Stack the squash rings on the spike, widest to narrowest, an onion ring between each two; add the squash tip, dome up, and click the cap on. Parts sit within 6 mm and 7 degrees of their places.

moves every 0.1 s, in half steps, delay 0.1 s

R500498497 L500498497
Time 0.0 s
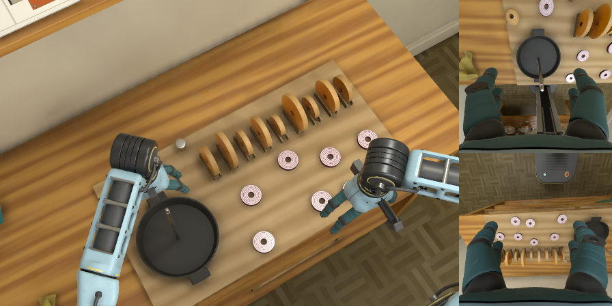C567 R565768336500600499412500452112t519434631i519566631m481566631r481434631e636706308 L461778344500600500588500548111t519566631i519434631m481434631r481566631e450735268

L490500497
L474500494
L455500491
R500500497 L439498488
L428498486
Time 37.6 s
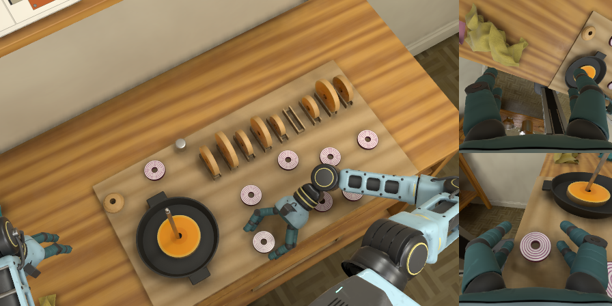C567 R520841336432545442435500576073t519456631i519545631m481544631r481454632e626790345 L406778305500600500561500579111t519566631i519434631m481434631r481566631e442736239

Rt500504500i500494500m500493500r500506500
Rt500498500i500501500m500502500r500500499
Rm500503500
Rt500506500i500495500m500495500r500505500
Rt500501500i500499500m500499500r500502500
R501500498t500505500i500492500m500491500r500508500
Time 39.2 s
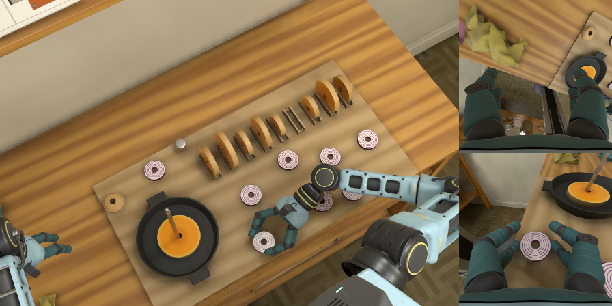C567 R520840336433546442435500576043t519470631i519529631m481533631r481466632e626790345 L406778305500600500561500579111t519566631i519434631m481434631r481566631e442736239

R482430511m500493499r500507499e497472529
R464418524m500492499r500508499e479476546
R442408537e462478563
R424398546m500491499r500509499
R414392548
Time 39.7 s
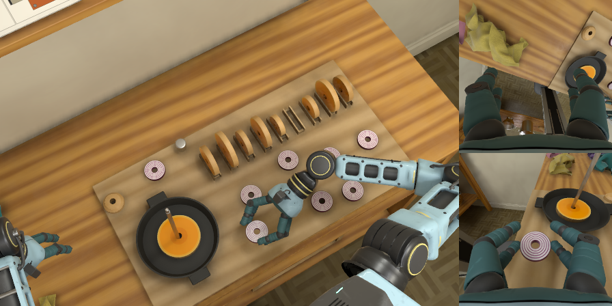C567 R514825340433546442435500576044t519470631i519530631m481533631r481467632e625785351 L406778305500600500561500579111t519566631i519434631m481434631r481566631e442736239

R411388545500500503500m500490499r500510498
R411384540r500511498
R412382532
R410378523m500489498r500511498
R409376511r500512498
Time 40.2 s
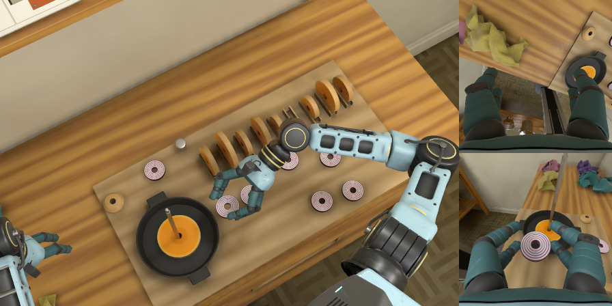C567 R497804349433546442434500575044t519470631i519530631m481533632r481467631e610783365 L406778305500600500561500579111t519566631i519434631m481434631r481566631e442736239

R409374499m500488498
R411376487m500488498r500513498
R416382475m500487497
R422396465r500514497
R430422456m500486497
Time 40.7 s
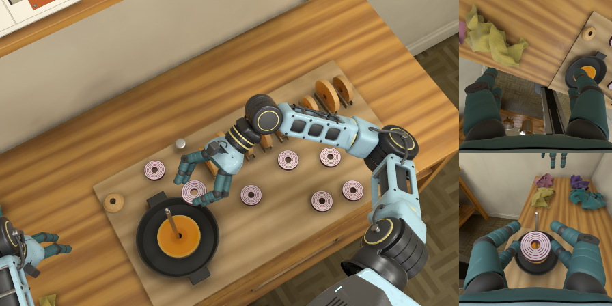C567 R479780348433546441434500575044t519470631i519530631m481532631r481467631e589785372 L406778305500600500561500579111t519566631i519434631m481434631r481566631e442736239

R438450450
R451482450r500515497
R464504453m500485497
R478512468
R488508480r500516497
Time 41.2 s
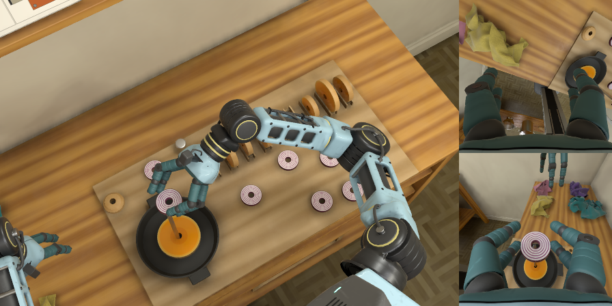C567 R468774339433546442434500575044t519470631i519530631m481532631r481468631e573785373 L406778305500600500561500579111t519566631i519434631m481434631r481566631e442736239

Rm500484497
hold
Rm500483497r500517496
hold
Rr500518496
R501504498
R501510498m500482496r500518496
R501520498
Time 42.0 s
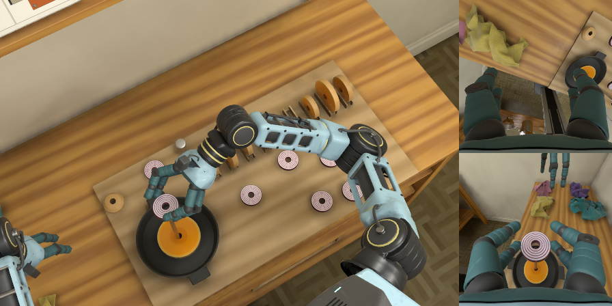C567 R467775338433545442434500575044t519470631i519530631m481532631r481468631e572786373 L406778305500600500561500579111t519566631i519434631m481434631r481566631e442736239

R503528497m500481496r500519496
R503540497
R503550497
R501566498m500480496r500520496
R501580498r500520495
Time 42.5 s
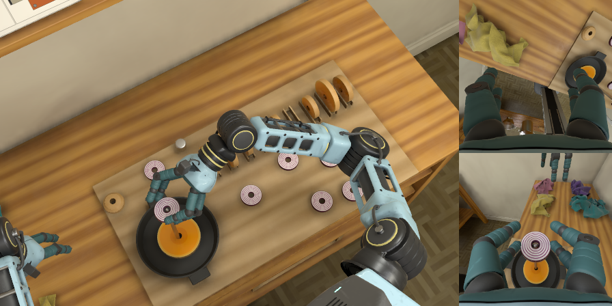C567 R467781338433545442434500575044t519470631i519530631m481532631r481468631e574788372 L406778305500600500561500579111t519566631i519434631m481434631r481566631e442736239

R503598500
R503610500r500521495
R501620498m500479495
R501624498
R503626497
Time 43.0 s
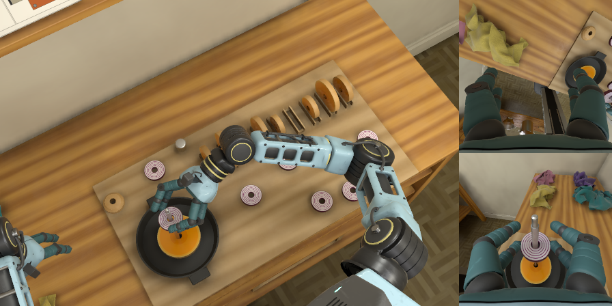C567 R467800338433545441434500575044t519470631i519530631m481532631r481468631e578794368 L406778305500600500561500579111t519566631i519434631m481434631r481566631e442736239

R503626497r500522495
R503620497m500478495
R503612497
R504594498r500523494e498522480
R503578497m500478494
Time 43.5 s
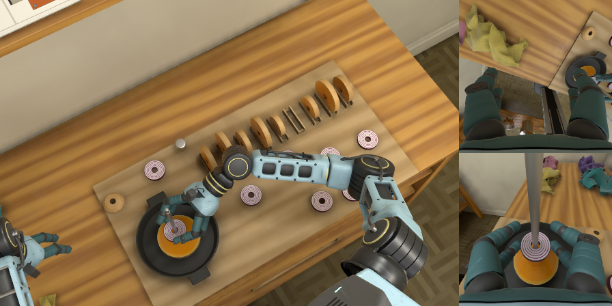C567 R467824338433545441434499575044t519470631i519530631m481532631r481468631e580802362 L406778305500600500561500579111t519566631i519434631m481434631r481566631e442736239

R501554498
R501534498m500477494
R501518498r500524494
hold
hold
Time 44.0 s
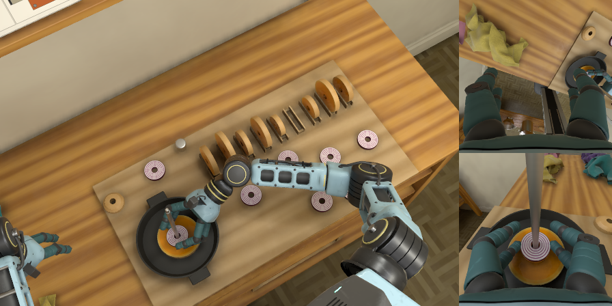C567 R467835338432545442434500575044t519470631i519530631m481531631r481468631e580804359 L406778305500600500561500579111t519566631i519434631m481434631r481566631e442736239

Rm500476493
Rr500525493
hold
hold
Rm500476493
R503498500
Rm500475493r500526493
R503498500
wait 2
Rt500488500i500512500m500487497r500514497
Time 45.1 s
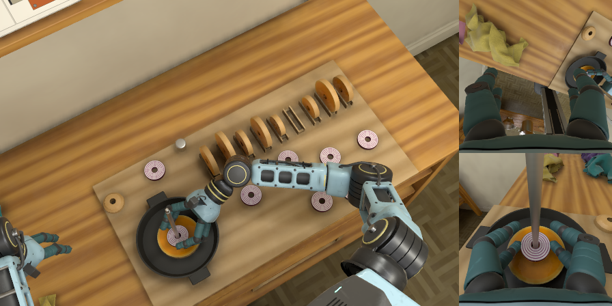C567 R467835338432545442435499576044t519470631i519530631m481531631r481469631e580805359 L406778305500600500561500579111t519566631i519434631m481434631r481566631e442736239

R501500498t500476500i500524500m500501501r500500501
Rt500466500i500534500m500519505r500483505
R501498498t500475500m500524504r500477504
Rm500526500r500474500
R504498501m500520496r500478496
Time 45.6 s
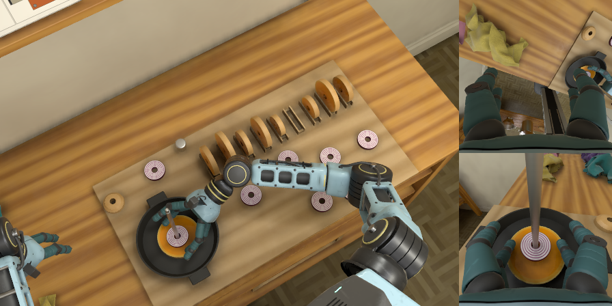C567 R467835338432545442435500576111t519436632i519562632m481550636r481452636e580805359 L406778305500600500561500579111t519566631i519434631m481434631r481566631e442736239

R509496505m500513496
R517494511r500492497
R527490521
R541486532
R555480544
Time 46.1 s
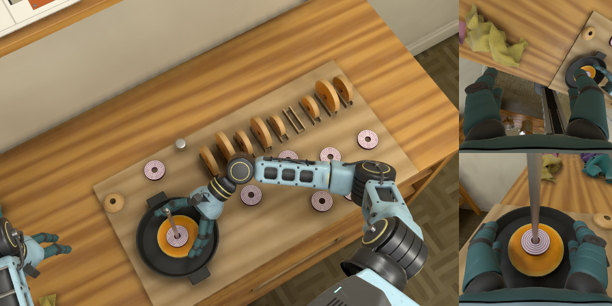C567 R470834340432545442435499576112t519434631i519566631m481565632r481435631e582804360 L406778305500600500561500579111t519566631i519434631m481434631r481566631e442736239

R565474553501500498500
R567468557505502494500
R563464559512502486500
R554460557518504479500
R545456555523506473500
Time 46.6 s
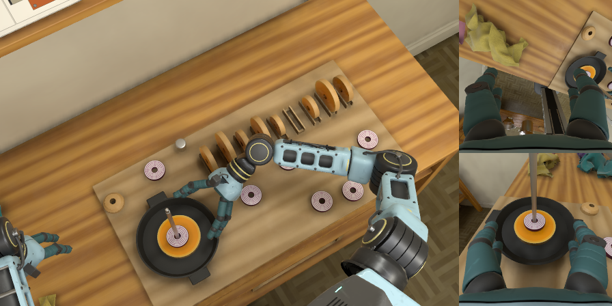C567 R482829351434550444436499576112t519434631i519566631m481566632r481434631e592798363 L406778305500600500561500579111t519566631i519434631m481434631r481566631e442736239

R537456552527508468500
R530456552533510465500
R525458551535510462500
R521460549535510462500
R518464550534510460500
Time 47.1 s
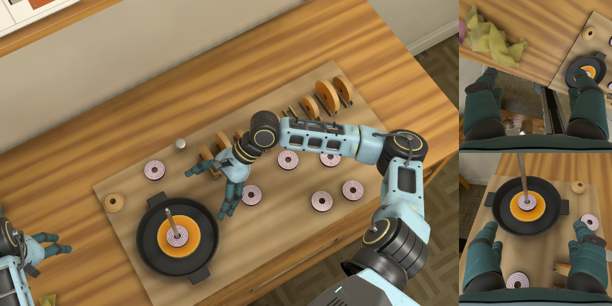C567 R488822362445573460439498579112t519434631i519566631m481566632r481434631e595786370 L406778305500600500561500579111t519566631i519434631m481434631r481566631e442736239

R515468550534512460500
R512472550537512460500
R512476550537512460500
R511482549537510460500
R511486549537510460500
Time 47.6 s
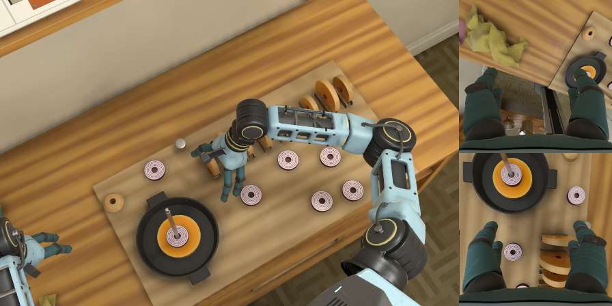C567 R492817373465592483444494583112t519434631i519566631m481566632r481434631e587781374 L406778305500600500561500579111t519566631i519434631m481434631r481566631e442736239

R508490546535510459500
R508494543535510459500
R507496541537512460500
R507500538537510460500
R507502532535510462500
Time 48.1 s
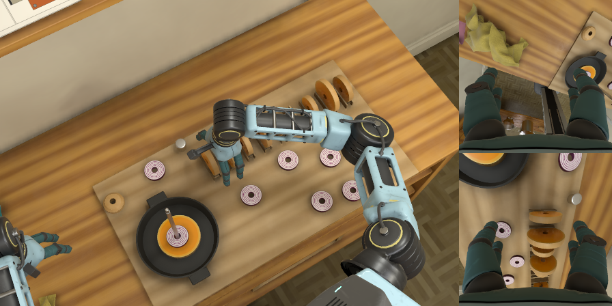C567 R494816383490599507448489585112t519434631i519566631m481566632r481434631e575779376 L406778305500600500561500579111t519566631i519434631m481434631r481566631e442736239

R505504528531508464500e440480499
R503504521527508468500e449472501
R503504515524506475500e461468503
R502502510516504485500
R503500505
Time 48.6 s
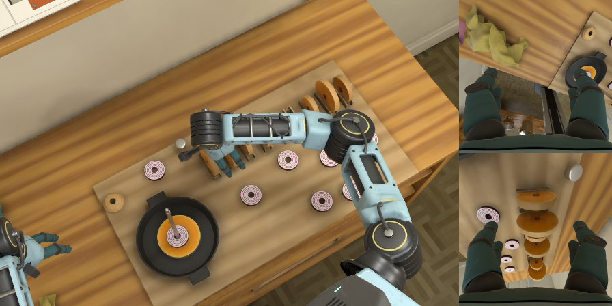C567 R495816389513596526449483585112t519434631i519566631m481566632r481434631e564775376 L406778305500600500561500579111t519566631i519434631m481434631r481566631e442736238

hold
hold
hold
hold
R500508500
R499520502
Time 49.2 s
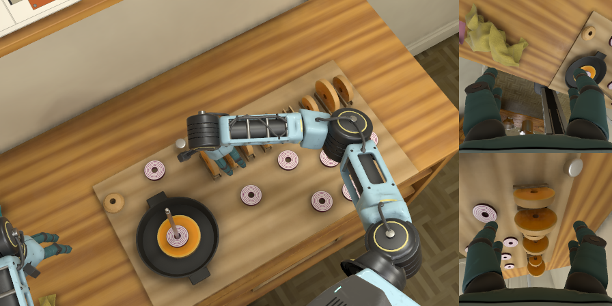C567 R495817389515595528450482585112t519434631i519566631m481566632r481434631e563773376 L406778305500600500561500579111t519566631i519434631m481434631r481566631e442736238

R496538505
R496550507
R495562509
R495566509
R496564507
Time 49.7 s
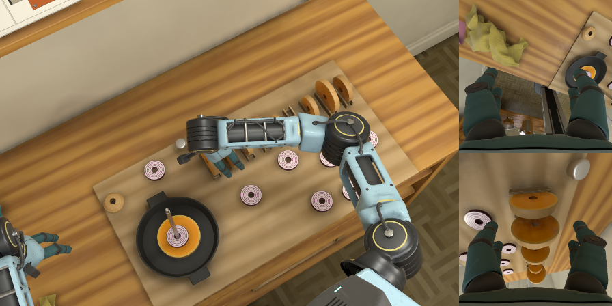C567 R494825391515595528450483585112t519434631i519566631m481566632r481434631e563776375 L406778305500600500561500579111t519566631i519434631m481434631r481566631e442736239

R498554506
R499540504
R500526503
R500514500
hold
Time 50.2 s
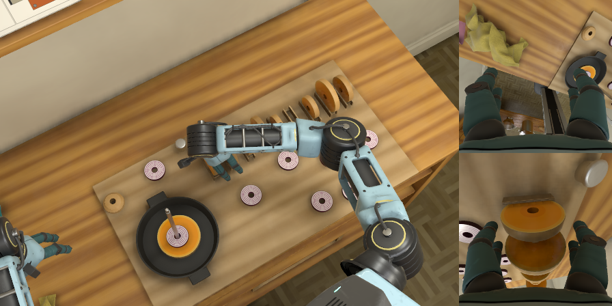C567 R493834392515595528450483585112t519434631i519566631m481566632r481434631e562779374 L406778305500600500561500579111t519566631i519434631m481434631r481566631e442736238

hold
R501500498
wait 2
Rm500503498r500499499
Rm500501499r500501500
hold
Rm500498500r500503500
Rm500497500
Rr500503500
Rm500496501r500504501
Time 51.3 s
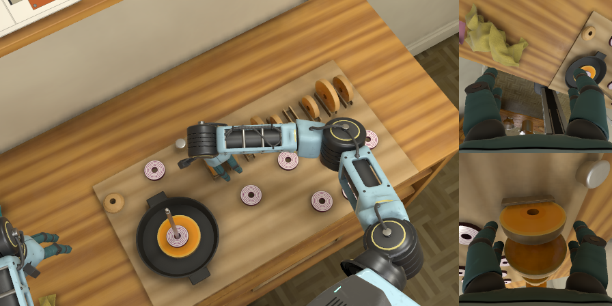C567 R493835392515595528450483585112t519434631i519566631m481564631r481438631e562780374 L406778305500600500561500579111t519566631i519434631m481434631r481566631e442736238

Rm500495501r500504501
Rr500504501
Rm500496500r500503500
Rm500496500r500503500
Rm500496500r500503500
Rm500495500r500504500
Rm500494501r500505501
Rt500506500i500494500m500501500r500498500
Rt500512500i500488500
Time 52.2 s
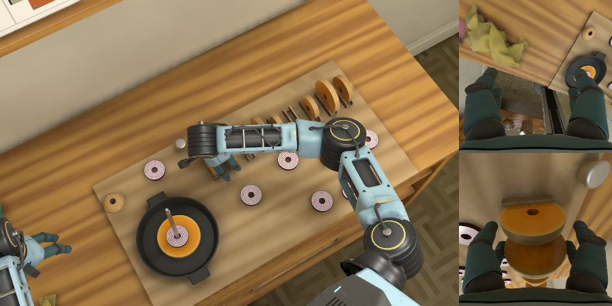C567 R493835392515595528450483585112t519434631i519566631m481557631r481443632e562780374 L406778305500600500561500579111t519566631i519434631m481434631r481566631e442736238

R501496498i500488500
Rt500499500i500498501m500494501r500505501
R501498498t500504501i500491502m500482501r500517501
Rt500503500i500498500m500496500r500503500
Rt500505500i500492500m500494501r500506501
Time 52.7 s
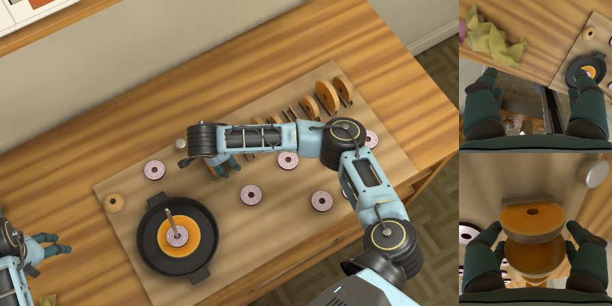C567 R493835392515595528450483585093t519444632i519554633m481555631r481443632e562780374 L406778305500600500561500579111t519566631i519434631m481434631r481566631e442736238

Rt500509501i500485501m500484503r500516503
Rt500514501i500477500m500474502r500526503
Rt500512501m500475502
Rt500505500i500490499m500478501r500522502
R501500498t500487498i500520498m500499499r500502499
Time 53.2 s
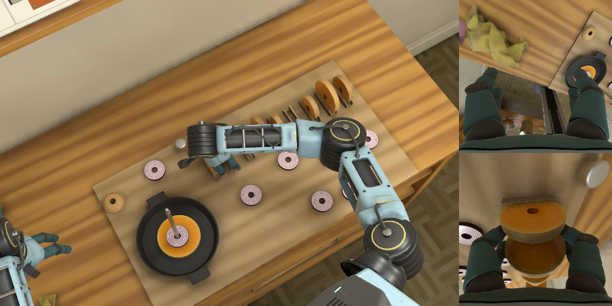C567 R493835392515595528450482585056t519459633i519532633m481554632r481445632e562780374 L406778305500600500561500579111t519566631i519434631m481434631r481566631e442736238

Rr500503499
Rt500490498m500498499r500504498
hold
Rm500495500r500506500
Ri500501500
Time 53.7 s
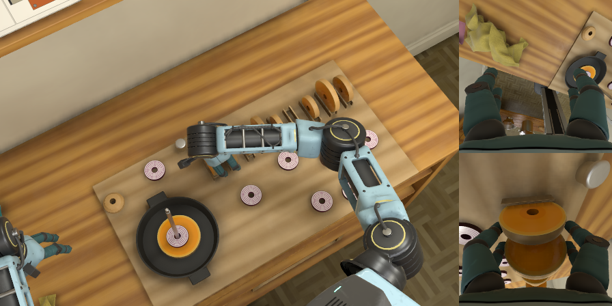C567 R493835392515595528450483585090t519447631i519552631m481556630r481444630e562780374 L406778305500600500561500579111t519566631i519434631m481434631r481566631e442736239

Rm500494501r500507501
Rm500493501
R501496498r500508502
R503494497m500492502
R503486497m500491502r500509502
R503476497
R501462498m500490502r500510502
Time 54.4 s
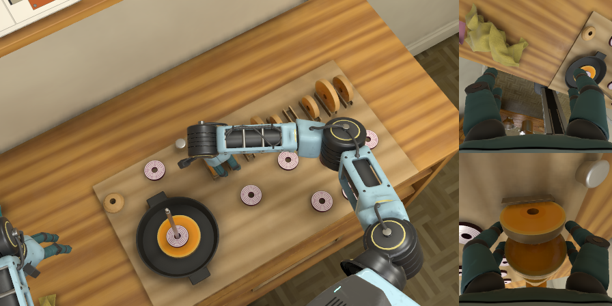C567 R493835392515595528450483585090t519447631i519553631m481556630r481444630e562780374 L406778305500600500561500579111t519566631i519434631m481434631r481566631e442736238

R501446498
R500430494497500503500m500490502r500511502
R498418487491498511500m500489502e508468512
R495408478483496520500r500512502
R492400472477494527500m500488502
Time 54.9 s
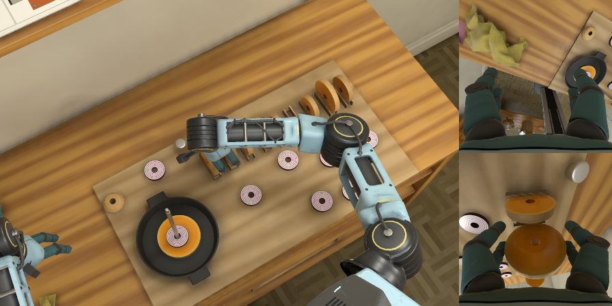C567 R493824392513595527450483585090t519447631i519553631m481555631r481444630e563776375 L406778305500600500561500579111t519566631i519434631m481434631r481566631e442736238

R489398464470492532500r500513502
R482394456467490535500
R477394446465490538500m500487501r500514502
R473394440466490540500
R471396436465490541500r500514502
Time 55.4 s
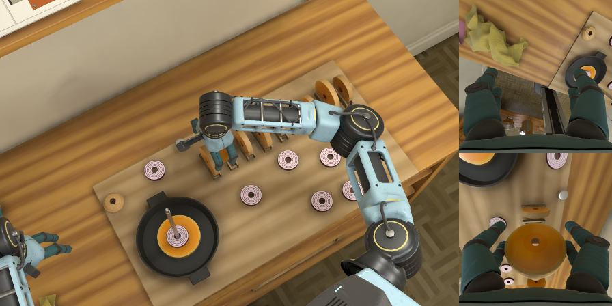C567 R490805384491599509448488585090t519447631i519553631m481555631r481445631e568771377 L406778305500600500561500579111t519566631i519434631m481434631r481566631e442736238

R466398432465490541500m500486501r500515502
R466404429465490541500
R464408425463490540500r500516502
R464416425463490540500m500485502
R463422423463490540500
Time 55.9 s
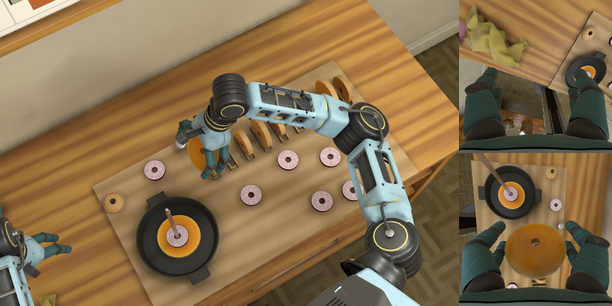C567 R483786371465593485446493584090t519447631i519553631m481555631r481445631e570770378 L406778305500600500561500579111t519566631i519434631m481434631r481566631e442736239

R464432425464492543500r500516502e501516496
R464442425464492543500m500484502r500517502
R467454427464490543500
R468466430464490543500m500483502r500517501
R472482434465490541500
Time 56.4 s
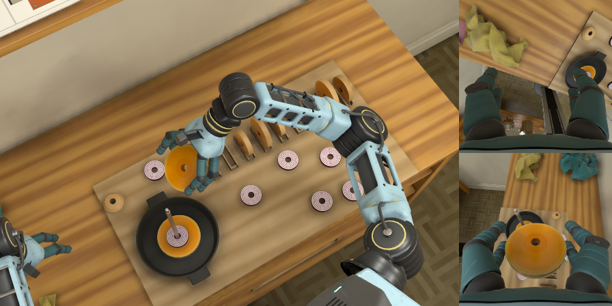C567 R475773356444574463442497581090t519447631i519553631m481555631r481446631e570774377 L406778305500600500561500579111t519566631i519434631m481434631r481566631e442736238

R475496437465490541500m500482502r500518501
R480508441465490541500
R483518446466492540500
R488524456469494536500m500481502
R493526465473494532500r500518501
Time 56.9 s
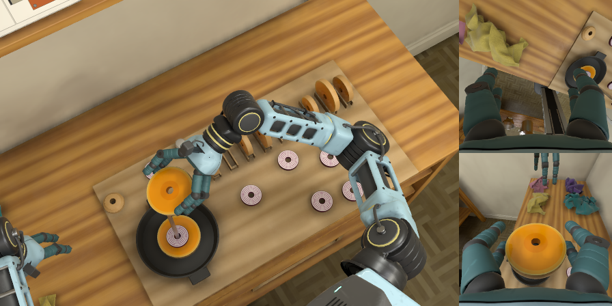C567 R469771344431546444437499577090t519447631i519553631m481555631r481446631e573785373 L406778305500600500561500579111t519566631i519434631m481434631r481566631e442736238

R495522475481496523500m500480502
hold
Rr500519501
Rm500480501
hold
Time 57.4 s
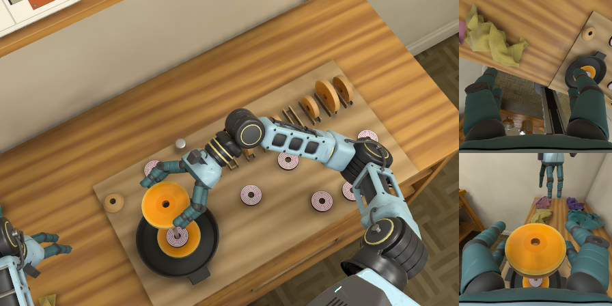C567 R468775339427528438435500576090t519447631i519553631m481554631r481445631e577794368 L406778305500600500561500579111t519566631i519434631m481434631r481566631e442736239

Rm500479501r500520501
hold
R503502497
R501508496500498500500r500521501
R501516496m500479501
R501524496
R503534497m500478501r500522500
